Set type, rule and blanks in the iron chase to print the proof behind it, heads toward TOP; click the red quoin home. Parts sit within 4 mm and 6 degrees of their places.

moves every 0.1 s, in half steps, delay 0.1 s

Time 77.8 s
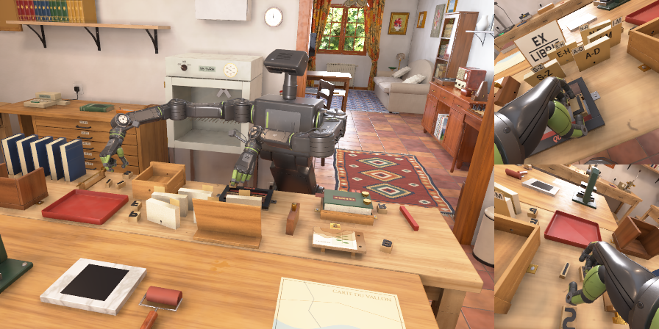C521 R372648601527595483459495409031t516516607i516579608m506544574r490541566l479539559e421599685 L491650586471596505521502598023t517480606i517427607m506455563r490457556l478458551e570597560

hold
hold
hold
R507504495 L502506501495500502500
R509514486 L500514500491500505500
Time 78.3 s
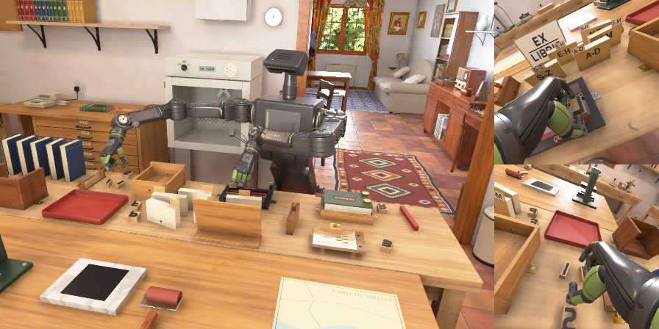C521 R372648601527595483459495409031t516516607i516579608m506544574r490541566l479539559e421599685 L492651585471595504521502598023t517480606i517427607m506455563r490457556l478458551e571597559

R512524479 L502520501487500505500
R514530476 L502520501480500504500
R515536478 L500516500480500504500e475498510
R510536485 L498508499483500503500e478496509
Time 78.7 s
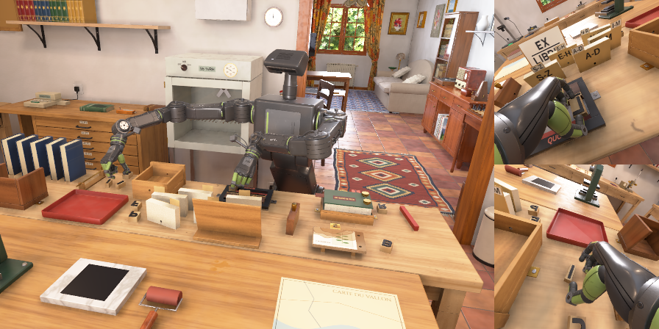C521 R374655596527595483459495409031t516516607i516579608m506544574r490541566l479539559e421601682 L491655585468594493521514597023t517480606i517427607m506455563r490457556l478458551e568599561

R506528492e499510484 L495502496490500502500
R505518498 L495500493
R503506499 L497498492
R504502500 L502500496
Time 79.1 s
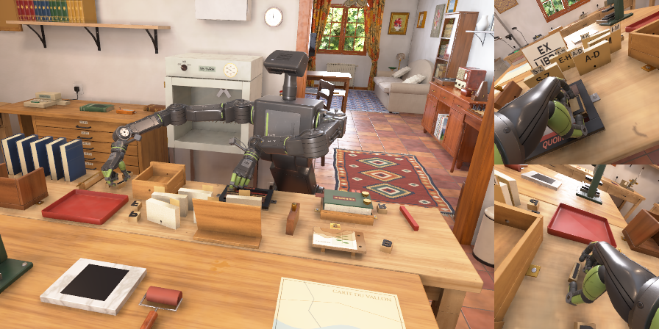C521 R375661594527595483459496409031t516516607i516579608m506544574r490541566l479539559e421603680 L490656584467593487521521596023t517480606i517427607m506455563r490457556l478458551e565599562

hold
hold
Rt500503499i500495500
Rt501504499i501495500
Rt500504499i500495500
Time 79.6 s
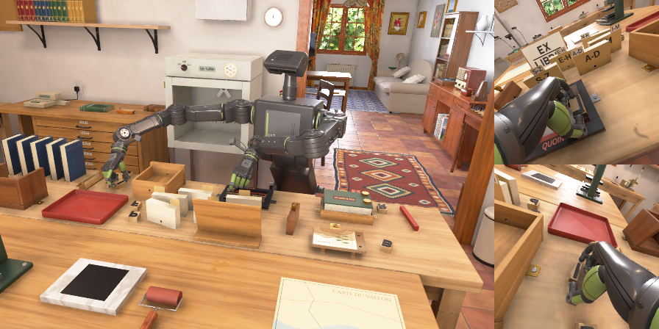C521 R375661594527595483459495409030t516516607i516578608m506544574r490541566l479539559e421603680 L490656583467593487521520596023t517480606i517427607m506455563r490457556l478458551e565599562

Rt501505500i501495500
Rt500499500i500499500
Rt500502500i500497499m500500499r500500499l500500499
Rt500504499i501495498m500500497r500500497l500500497
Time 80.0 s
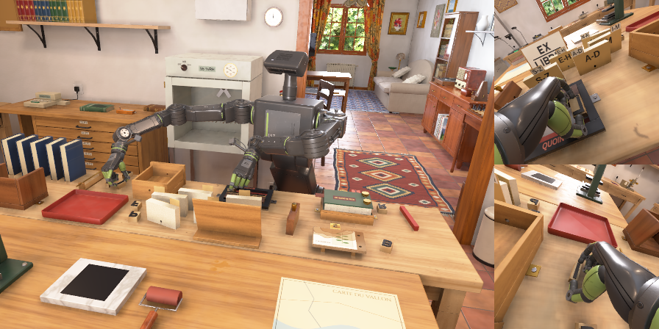C521 R375661594527595483459495409024t517519607i517573608m506544574r490541566l479539559e421603680 L490656583467593487521520596023t517480606i517427607m506455563r490457556l478458551e565599562

Rt500506499i501494498
Rm500500497r500500497 Li500506499
Rt501507498i501494498m500500497r500500497l501501498
Rm500500497l501501498
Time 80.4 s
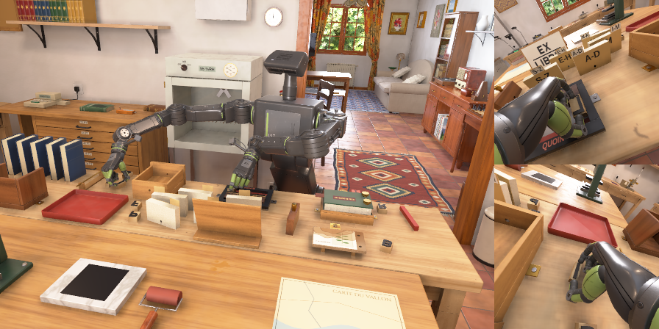C521 R375661594527595483459495409024t516520607i517572607m506544571r490541563l479539557e421603680 L490656583467593487521520596023t517480606i517427607m506455563r490457556l478458551e565599562

Rm500500497r500500497l501501498
Rm500500497l500500498
Rm500500497r500501497l500500498
hold
R504494500m500500497r500501498l500501498
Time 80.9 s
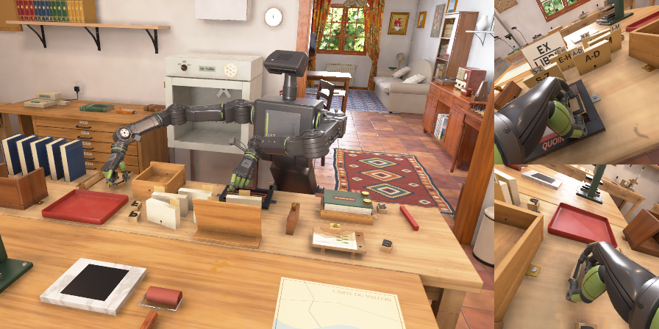C521 R375661594527595483459495409023t517520607i517573607m506544566r490541559l479540554e421603680 L490656583467593487521520596023t517480606i516427608m506455563r490457556l478458551e565599562

R506494501
Ri501494499m500501498r499501498
hold
hold
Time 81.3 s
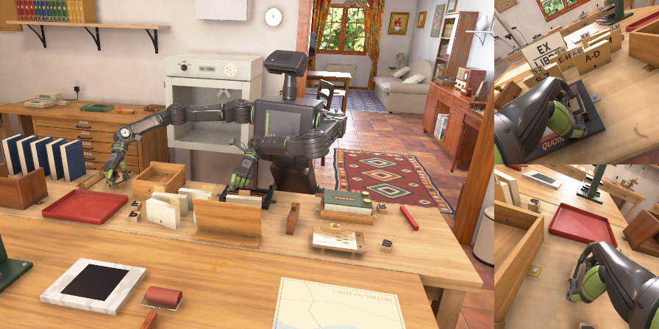C521 R376661594526595483459495409023t517520607i517573607m506544564r490542557l479541552e421603680 L490656583467593487521520596023t517480606i516427608m506455563r490457556l478458551e565599562

R506482501 Lt500497499i500504499
R511462501 Lt500499500i500501500
R518442500497500501500 Lt500502500i500498500
R527426500494498504500 L504494500t499504500i499496500
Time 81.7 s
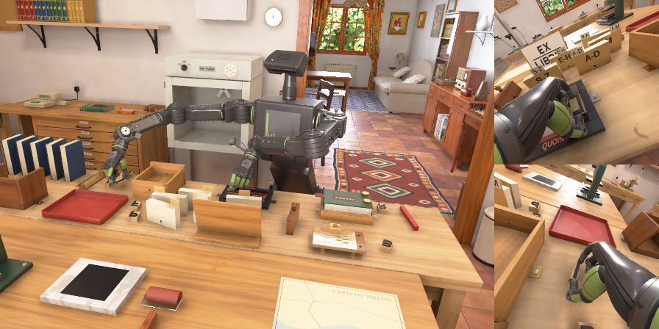C521 R376658594526595483459495409024t517520607i517573608m506545563r490542556l479541551e421602682 L490657583467593487521520596024t517480606i516427608m506455563r490457556l478458551e565599562

R538408500491498505500 L508484497t499505501i499496500
R551400500492500503500 L516470490
R575410496492498503500 L535460477t500502500m500501505r500502504l500501504
R598434494492496503500 L556454462497502501500m500500506r500501503l500501503
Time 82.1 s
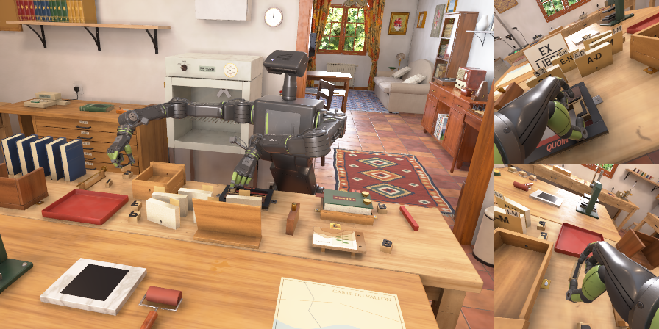C521 R383639593524595478459489409024t517520607i517573608m506545563r490542556l479541551e421597690 L491653582467593487521520596031t516484607i516422608m506455563r490457556l478458551e568597561

R614464493492496503500 L572448446m500500506r500502507l501502506e592458475
R622486492495496502500 L584444436498502499500m500500506r500501504l500501503e618454476
R624498491496496500500 L591444430500504500500m500501505r500500504l500500503e639460487
R622500490496494500500 L592452429500506500500m500501504r500500502l500500502e648468500
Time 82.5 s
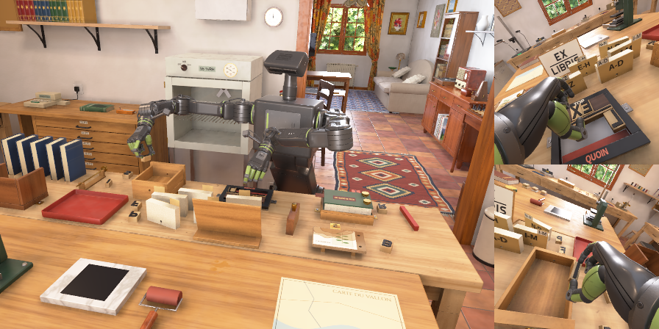C521 R407630591522594473462483409024t517520607i517573608m506545563r490542556l479541551e423596700 L506642570466593486522522595031t516485607i516422608m506456570r490459562l478460556e588589555

R622500490498494499500 L595464426500506500500r500500502e651482517
R622502490501494498500 L598474425501506498500r500500502
R625508489503492499500 L602486422501506498500r500500502l501500501
R621516489503492499500 L602494422503506499500r500501501
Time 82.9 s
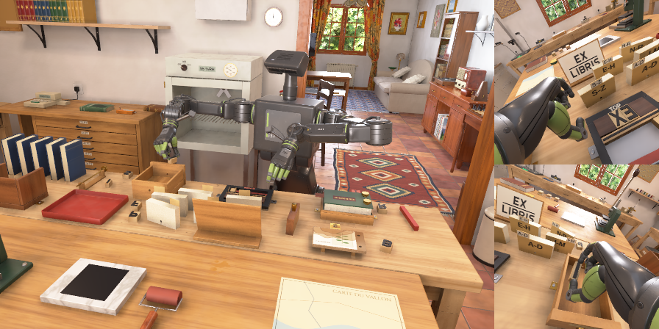C521 R433631589523593472466481408024t517520606i517573608m506545563r490542556l479541551e423596701 L526634554466593488527522594030t516485607i516422608m506457574r490459565l478461558e623585558

R615528491505492498500e491494454 L603498423503506499500r500501501e623514568
R615538491508492497500 L604498426504508497500
R613540490508492497500 L605498428504508497500
R612544489508492497500 L609498430504508497500
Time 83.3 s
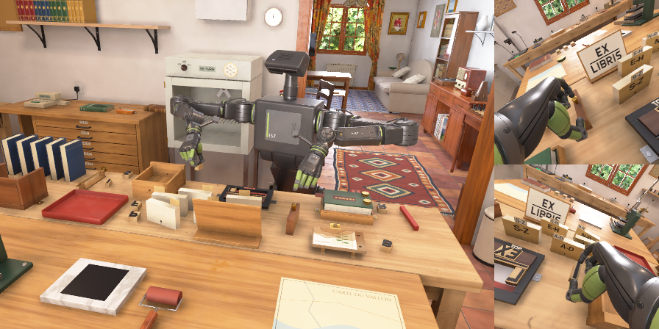C521 R459636586525594477472484405024t517520606i517573608m506545563r490542556l479541551e421596690 L548634536467594492532519593030t516485607i516422608m506457574r490460566l479460559e650589572

R607542489510492498500 L607498434504510497500
R604540492510492498500 L606498436504510497500
R592536493510494498500e508510409 L608500436506510496500
R573528495507494499500 L608504441506510496500
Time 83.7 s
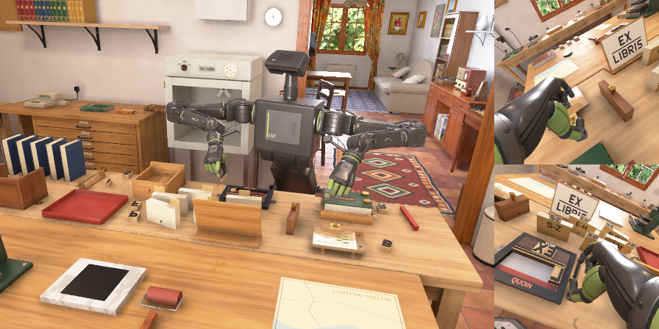C521 R484646584527595485477491403024t517520606i517573608m506545563r490542556l479541551e421599670 L573633521468595497538516591030t516485607i516422608m506457574r490460566l479460559e663593586

R553518496504496500500 L607512443504508495500
R536514499504498497500 L606522444504508495500
R515506501 L602532445506510496500e495498493
L594536447506508496500e484494481
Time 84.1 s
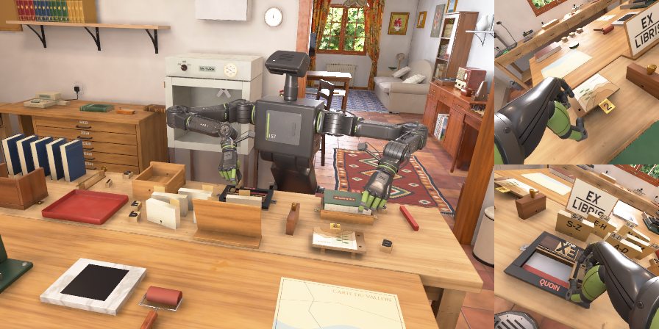C521 R497651583529595490480496402024t517520606i517573608m506545563r490542556l479541551e424601656 L597637507470595503544510589030t516485607i516422608m506457574r490460566l479460559e666596589

R498498504500500500500 L581534452504506495500e481496475
L568528459502504496500e480500473
L551520471502502496500
R499498502 L533512482501502498500
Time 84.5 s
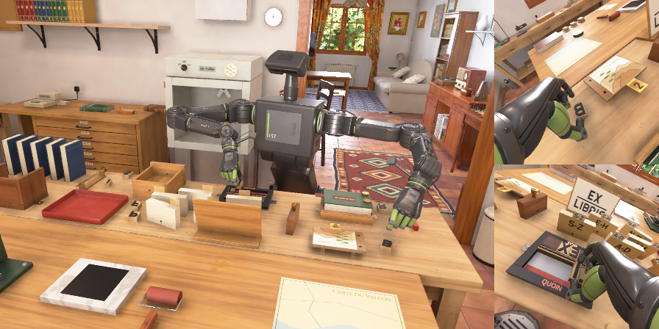C521 R498652583529595490480496402024t517520606i517573608m506545563r490542556l479541551e424601656 L616645496473596509548506587030t516485607i516422608m506457574r490460566l479460559e662595584

L515504492
hold
L498498504
L498498504
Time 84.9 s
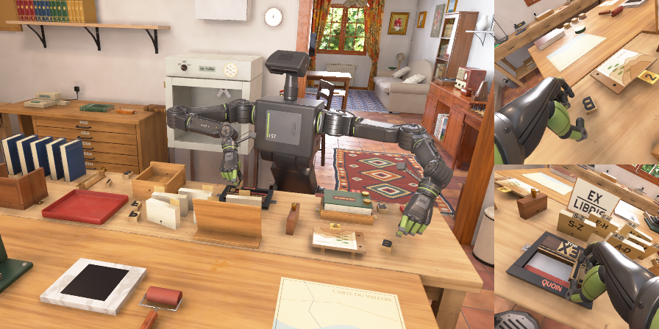C521 R498652583529595490480496402024t517520606i517573608m506545563r490542556l479541551e424601656 L621647493473596510549505587030t516485607i516422608m506457574r490460566l479460559e660595582

hold
hold
R496498503 L496496503
R496500505 L496496505
hold
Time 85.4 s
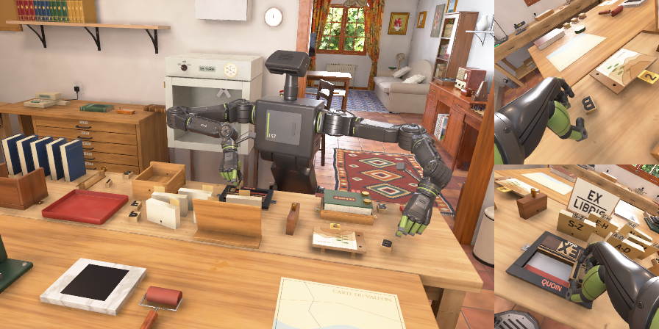C521 R497652583529595490480496402024t517520606i517573608m506545563r490542556l479541551e424601656 L620647493474596510549505587030t516485607i516422608m506457574r490460566l479460559e660595582

hold
R499498502
hold
R497500501497500501500 L496500503
R496506503493502501500 L490506502
R495514502488502501500 L483516499
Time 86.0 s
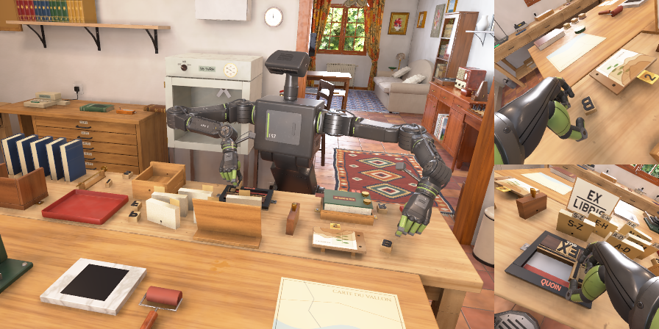C521 R497652583529595490480495402024t517520606i517573608m506545563r490542556l479541551e424601656 L620647493474596510549505587030t516485607i516422608m506457574r490460566l479460559e660595582

R495520502483500503500 L475524497501500498500
R496520503482500505500 L473530496
R496514503483500503500 L479534499
R494508499488500501500 L485530499
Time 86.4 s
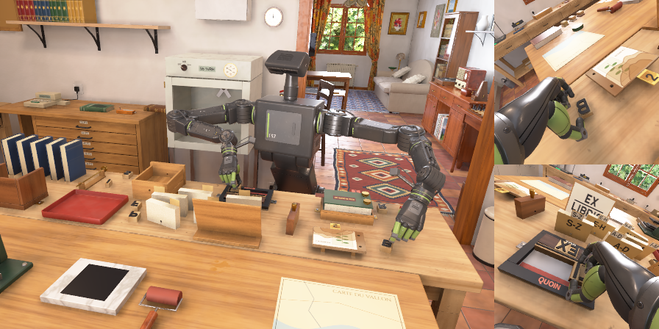C521 R496656582527594479480484403024t517520606i517573608m506545563r490542556l479541551e424607659 L615653492474596510549504587030t516485607i516422608m506457574r490460566l479460559e658596580

R491502496 L493522501
R492500494 L499514502
R495500496
R498500499
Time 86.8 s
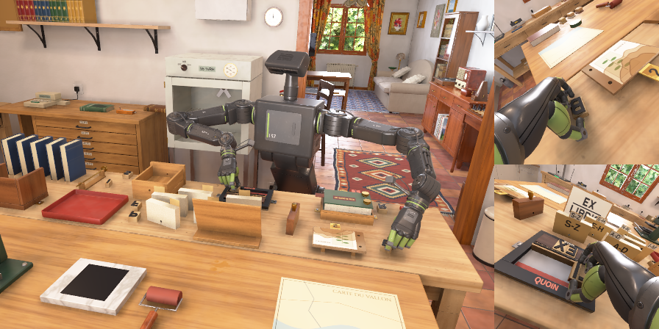C521 R495657581526593475480480404024t518520607i517573608m506545563r490542556l479541551e424609661 L614659492474596510549504587030t516485607i516422608m506457574r490460566l479460559e657598579

hold
R497498501 Lt501495499i501504499
L499498502
Li501505500
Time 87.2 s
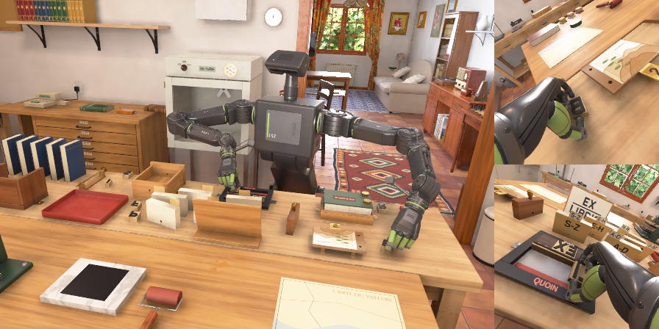C521 R495657581526593475480480404024t518520607i517573608m506545563r490542556l479541551e424609661 L614659492474596510549504587027t516483607i516424608m506457574r490460566l479460559e657598578

Lt500496500i500505500
Lt499500500i500501500
Lt499498500i500502499m500500499r500500498l500500499
Lt500495499i501505498m500500497r500500497l500500497
hold
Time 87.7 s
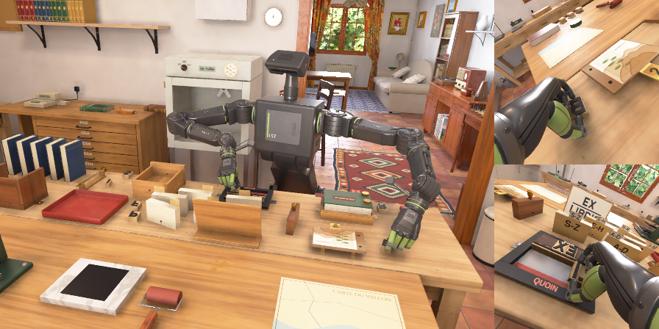C521 R495657581526593475480480404024t518520607i517573608m506545563r490542556l479541551e424609661 L614659492474596510549504587024t516481606i516426608m506457574r490460566l479460559e657598578

Lt501494498i501506498m500500497r500500497
Lm500500497r500500497l501499498
Lt501493499i501506499m500500497l501499498
Lm500500497r500500497l501499498
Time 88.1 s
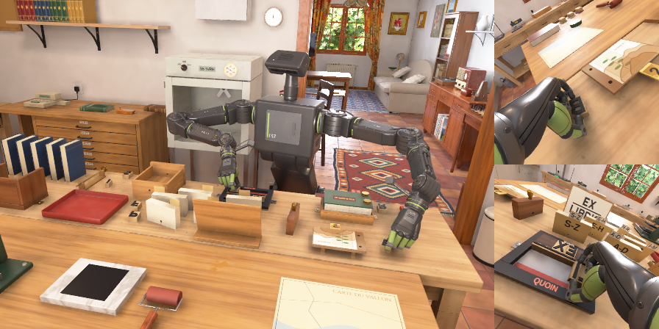C521 R495657581526593475480480404024t518520607i517573608m506545563r490542556l479541551e424609661 L614659492474596510549504587023t516480606i517427607m506456569r490460561l479460555e657598578

Lm500500497l500500498
Rt499504499i500496499 L496492503m500500497r500499497l500500498
Rt500501500i500499500 L492478507
Rt500498500i500502500 L485460513m500500497r500499498l500499498
